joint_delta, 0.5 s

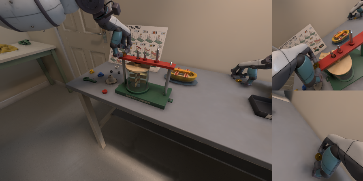R joints 125 29 -83 43 96 -57 -20, 1065 -269 0, 0 0 -100, 87 50 0, 24, tips 24 27 133, 25 89 135, 9 54 93. L joints -9 110 64 118 83 -70 46, 696 333 186, 1 1 -100, -100 6 -1, 10, tips 27 -37 133, 26 -78 135, 9 -55 80. Torso joints 261. Base. Camera 260 39 372, 71 36 -61, 45 -89 0

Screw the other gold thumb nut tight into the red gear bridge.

R499499499497500499498501t500500500i499501500m500499500 L474484524471578546317490t499482492i503517492m500500500 B500500500
